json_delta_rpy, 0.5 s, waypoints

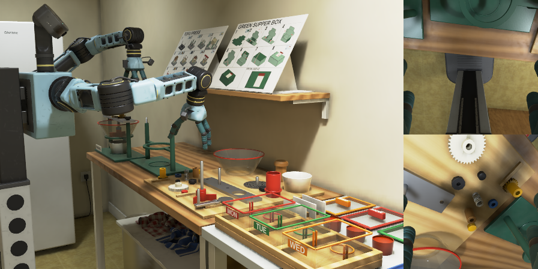R 406 -424 188, 3 31 -95, -55 80 24, 112, tips 19 -66 131, 19 66 131, -19 66 131, -19 -66 131. L 411 -8 339, 0 0 -100, 0 -100 0, 112, tips 19 66 131, 19 -66 131, -19 -66 131, -19 66 131. Base. Camera -420 -1678 448, 57 81 -16, 82 -57 -1

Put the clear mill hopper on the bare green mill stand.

{"right": {"position": {"x": 58.5, "y": 64.9, "z": -8.8}, "rotation": {"roll": -8.4, "pitch": -3.8, "yaw": 38.9}}, "left": {"position": {"x": 0.2, "y": 0.4, "z": 0.6}, "rotation": {"roll": -0.1, "pitch": 0.0, "yaw": 0.0}}}
